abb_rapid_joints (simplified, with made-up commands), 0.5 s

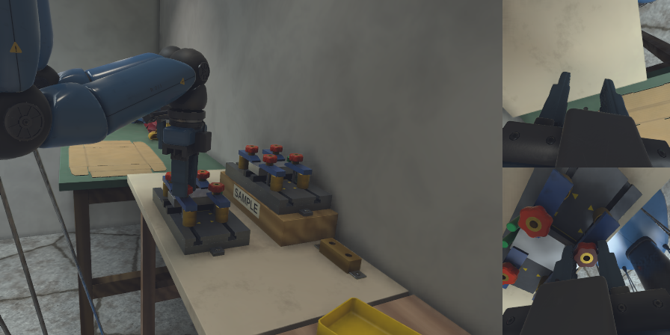R joints -32 -6 114 0 -108 74, 343 -49 808, 0 0 -100, -67 -74 0, 30. L joints 9 -4 114 0 -110 -130, 398 265 820, 0 0 -100, -86 52 0, 40. Torso joints 671. Base. Camera 141 -702 1046, 45 85 -27, 89 -45 8
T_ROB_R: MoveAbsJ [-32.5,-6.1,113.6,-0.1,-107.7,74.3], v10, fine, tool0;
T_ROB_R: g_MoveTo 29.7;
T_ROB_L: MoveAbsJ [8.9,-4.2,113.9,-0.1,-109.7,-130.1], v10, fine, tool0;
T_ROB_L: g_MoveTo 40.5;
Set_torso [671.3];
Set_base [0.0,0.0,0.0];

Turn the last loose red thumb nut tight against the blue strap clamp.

T_ROB_R: MoveAbsJ [-32.4,-6.1,113.6,-0.1,-107.6,75.6], v10, fine, tool0;
T_ROB_R: g_MoveTo 40.6;
Set_base [0.2,0.0,0.0];
